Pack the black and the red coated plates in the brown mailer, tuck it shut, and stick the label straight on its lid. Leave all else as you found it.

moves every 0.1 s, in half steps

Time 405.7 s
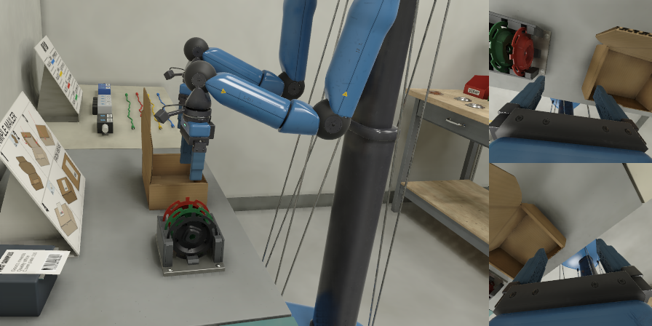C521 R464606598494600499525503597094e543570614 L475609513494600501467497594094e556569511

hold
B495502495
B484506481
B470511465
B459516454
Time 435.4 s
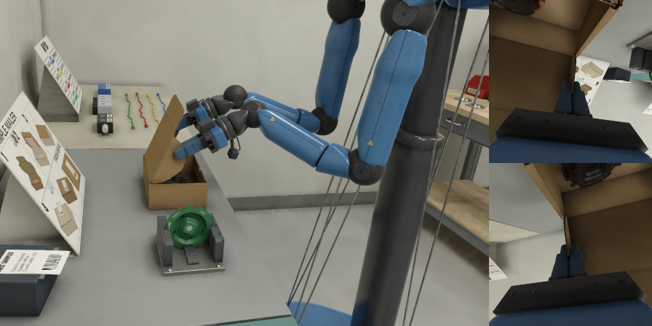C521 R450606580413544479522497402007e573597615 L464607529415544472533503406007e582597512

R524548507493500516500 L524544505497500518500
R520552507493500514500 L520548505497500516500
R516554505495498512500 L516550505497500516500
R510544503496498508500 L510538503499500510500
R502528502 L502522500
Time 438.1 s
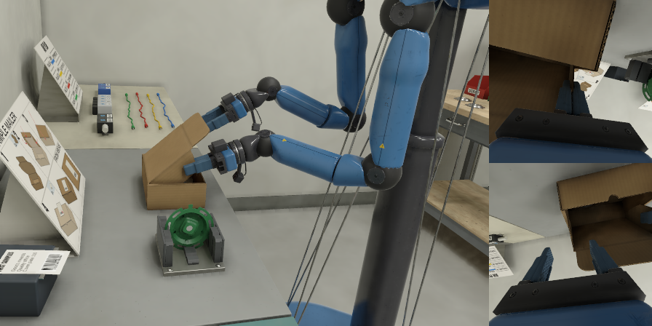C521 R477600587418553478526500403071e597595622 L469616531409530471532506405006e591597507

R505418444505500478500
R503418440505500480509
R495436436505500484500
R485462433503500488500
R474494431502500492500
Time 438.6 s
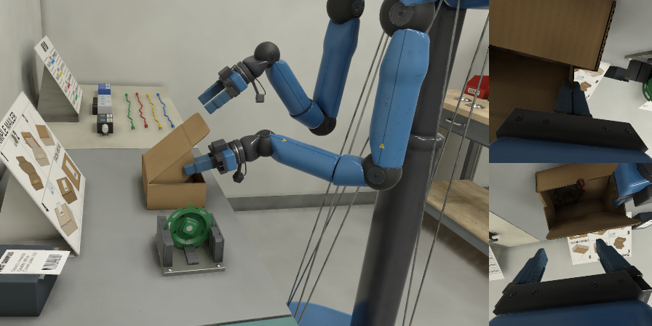C521 R477582571428566481526500403094e570597612 L469616531409530471532506405006e591597507

R468520432
R483536451
R505540476 L498502498500500498516
R510530493
R504510500
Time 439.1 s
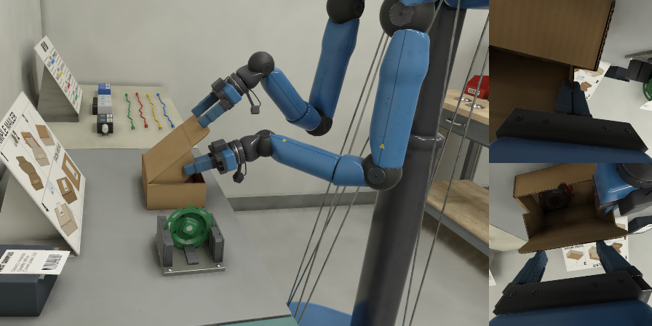C521 R474590560429568481526500403094e568596610 L469616531409530472531505405006e591597507

hold
hold
hold
L504498500
L532488508
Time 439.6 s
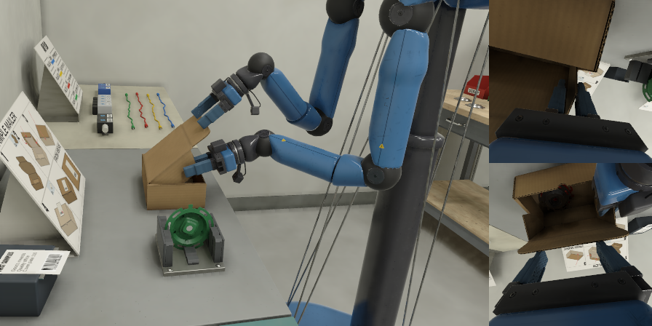C521 R474590560429568481526500403094e569596610 L469617531409531471532505405022e591597507

L569474516500500498508
L569474488501502490500
L549482447501506482517
L530490422501510476500
R500502498 L516494417503514472524
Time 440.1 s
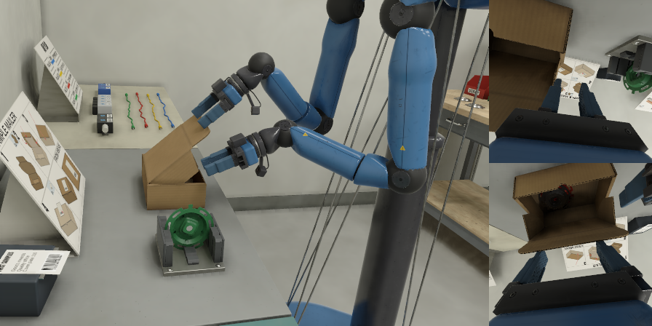C521 R474590560429568481526500403094e569596610 L483612523413542476528502404039e605595500

R510516499500500504500 L503496434507522474500
R524532503498500506500 L492498454509530478500
R532542504496500508500 L484500467511534479513
R530546506497500510500 L477500475515538481500
R526548507499500510500 L471500481517540481510
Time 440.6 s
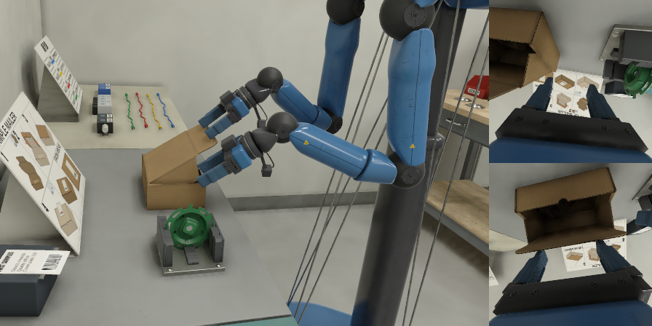C521 R480598561425562480526500403094e580597618 L481611510421561505501509400065e604596510

R522552505499500510500 L455500490523542479500
R516548503498498508500 L440498499529542476507
R498504500500498500500 L426496510535540474500
R478450493501500490500 L417492520537538474508
R465426490503500486500 L413490525537534474500
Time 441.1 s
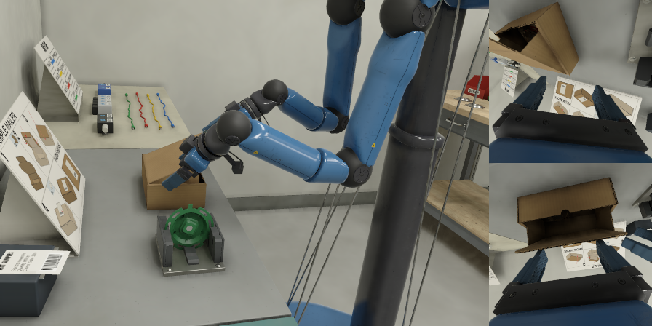C521 R481601561423561479526500404094e583597621 L464610511446567551468539414090e568595503

R463426490505500486500 L417490526535530474504
R479426489503500488500 L428492538531524478500
R503428488501500490500 L439496551525520483500
R533456488502500496500 L454502570515514489500
R560494489500500502500 L466508588508506496500
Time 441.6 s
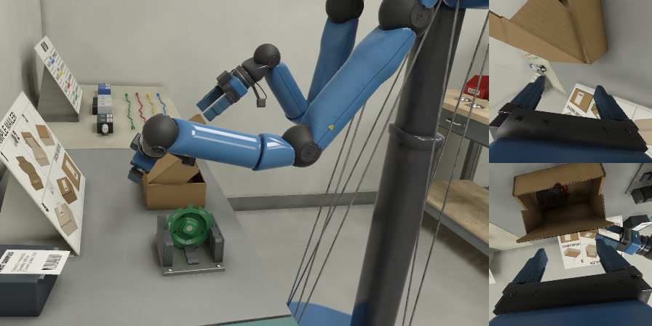C521 R479584557430568481527500404094e567596608 L444609522472558577461566436094e538581497

R552510493498500504500 L475512599
R522506499 L479514601
L486512571
L493510528
hold
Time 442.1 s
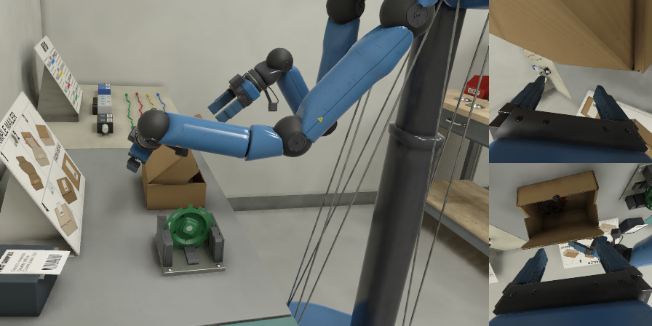C521 R486585557428567480526500404094e572597611 L439611542473557578461567437094e534579504

hold
hold
hold
hold
L498500502
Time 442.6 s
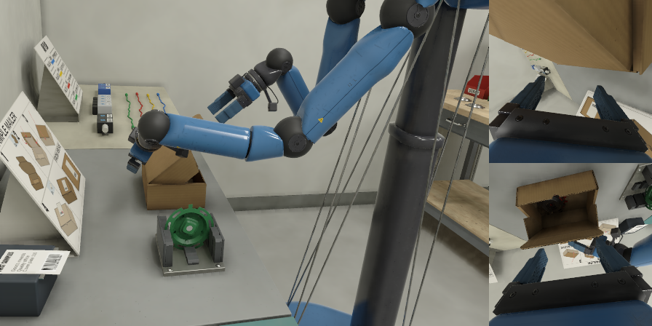C521 R486585557428567480527500404094e572597611 L439612542473557578461567437094e535580504

L498500502
hold
hold
R502498500
R500502500500500502500 L504506504
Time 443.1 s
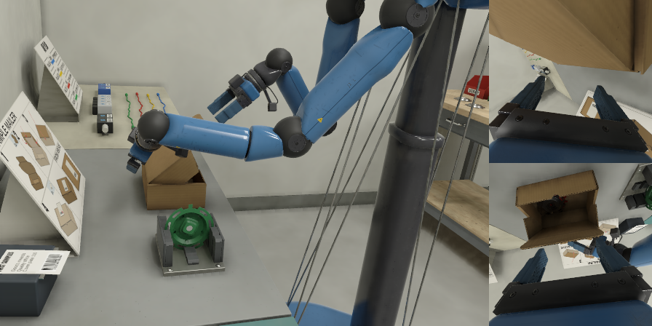C521 R486585557428567480527500404094e572597611 L439612542473557577461567437094e535580504

R492516498500502506500 L515524513498504504500
R486526497498502506500 L523538521498506506500
R486520497 L523532519498504504500
R488512497 L519520513
R488514495 L510510505
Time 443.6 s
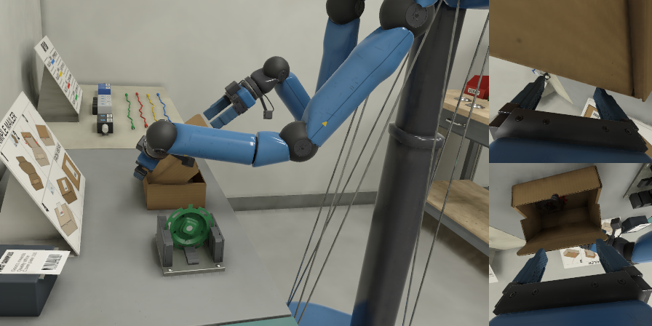C521 R483590556426564480526500403094e574597613 L444619547473557577457565437094e539583506

R492520496500500502500 L504504500500498498500
R506532502
R520546505500500502500
R520556507500500502500 L502500502500502500500
R514556505500500502500
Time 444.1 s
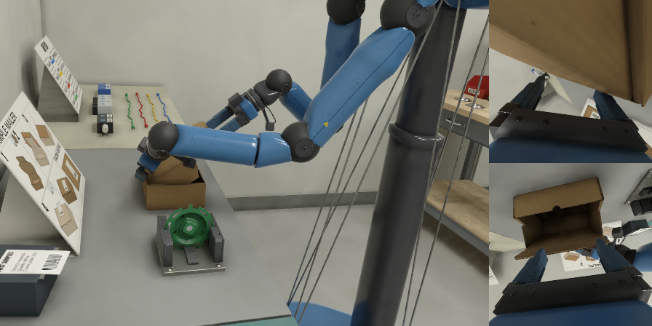C521 R486599557425563480526500403094e580597619 L444619546473557577457564437094e539583506

R504554502500500504500 L504500502
R496552498498500504500 L504500502500500500500
R488552497498500506500 L508500504
R480550495498502506500 L510500505502502498500
R474546493498502506500 L510500505500504502500
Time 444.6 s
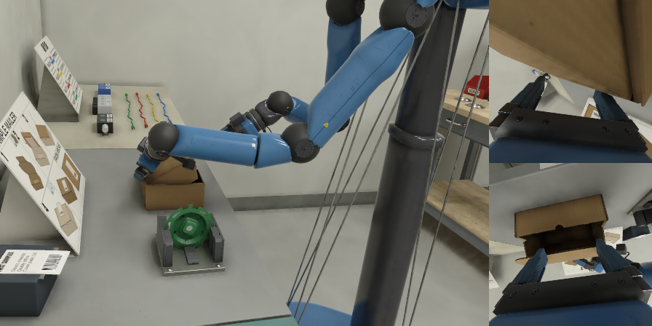C521 R486612557422559479526500403094e586596625 L444619546472557577454563437094e540583506

R468538492498500506500 L510502503498508506500
R466528492498500506500 L512502503497510510500
R468518492498500506500 L512502503495510512500
R476512493498500508500 L510504503497510510500
R484506495 L510508501496508506500
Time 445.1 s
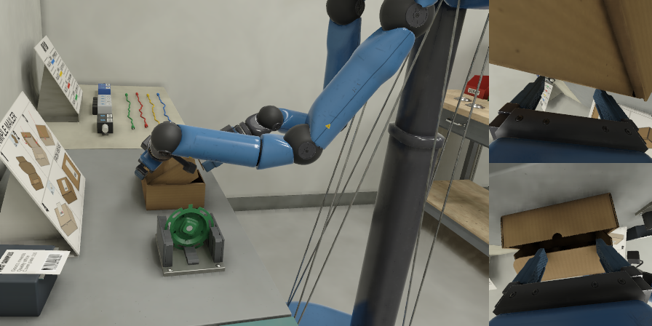C521 R478619555419554478526500404094e584597622 L446619547473557578443556439094e542584506

R490502497500500504500
L506508502498502500500
hold
hold
R500502500 L508508502498506504500
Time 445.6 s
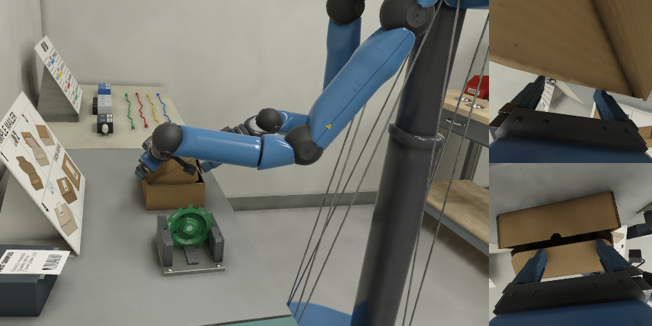C521 R477619554418553478527500404094e583597622 L446619547472557577441553440094e542585506

R500506500 L510510501495510510500
R502506502500502498500 L512510499495512514500
R506504504 L512510499493514516500
R517496511 L514512499491516518500
R523486521500498500500 L518520499489520523500
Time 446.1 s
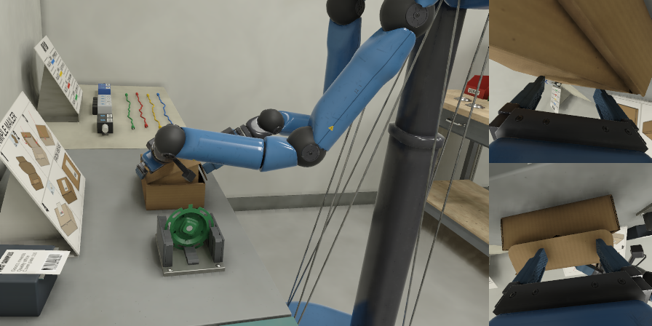C521 R480620555418553478526500403094e585597623 L448620546473557578427540445094e544586506

R506484540502492496500 L516516499489520525500
R489486555503484490500 L514514499489520527500
R481484561505480488500 L512514497489520527500
R479484561505480490496 L510514497491520524500
R479486561505480490500 L508512498491516520500
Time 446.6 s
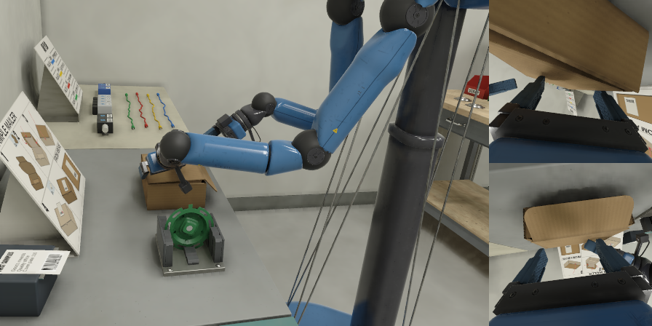C521 R477616570427560468540500408094e591596623 L452623546473557578411516458094e547587506

R481486555503480490500 L506512496493514516500
R488492533502488494500 L506514498495508510500
R493498510502496498500
hold
hold
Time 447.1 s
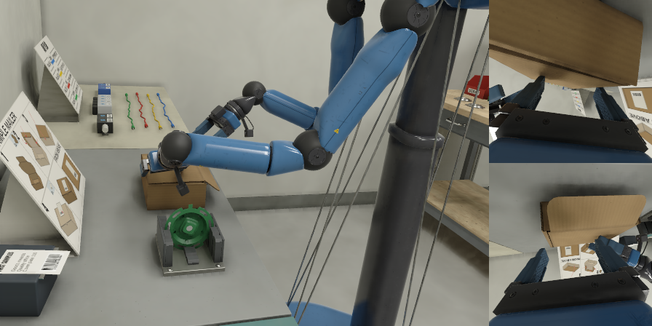C521 R475613577433564463549500413090e588596619 L452623545473556579408509463094e547587506

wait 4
R496502500
hold
hold
hold
R531504486495506510500 L500514500498494496500
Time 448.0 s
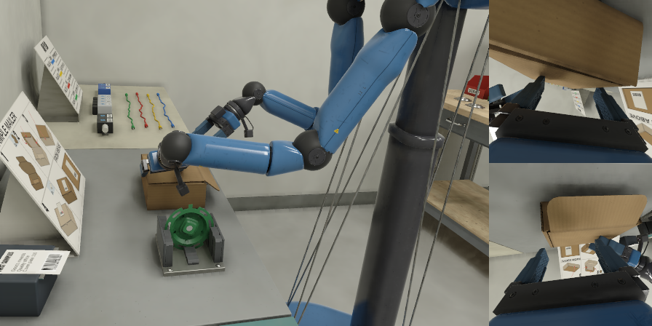C521 R475614577432563463548500412090e588596619 L452623545473556579408510462094e547587506

R565506475489514523503 L500510502501488488500
R567508473489516525500 L498504504503482480500
R555508473491514522500 L494496506505480476500
R545512474491514522500 L490490505507478474500
R533516474491512520500 L486490503509480474500
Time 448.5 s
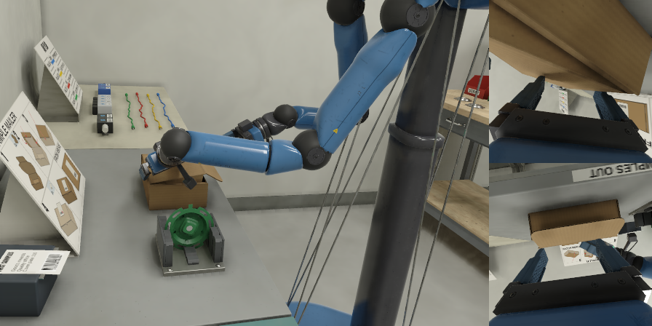C521 R491617570415544469535501406093e604591635 L451622546472557577421532448094e547587506

R525518475491512520500 L486492503509482476500
R523518475493514520500 L488494503509482476500
R517510481495510516500 L488492501511478471500
L484488501512474467500
L488492501509480474500
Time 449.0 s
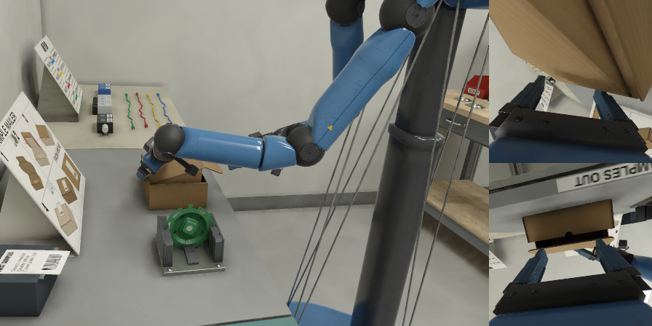C521 R495620565408531474527501404093e598591642 L447620547472557577445556438094e543585506

L496498500503490488500
R500500500 L498500500502498498500
hold
L500498498
hold
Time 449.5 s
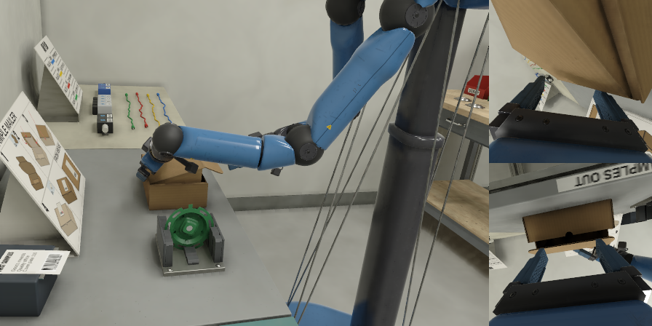C521 R495620565408531474527501404093e598591642 L446620546472557577447558438094e542585506

R502500500498500500500
R502498502
hold
hold
R500502498500500502500
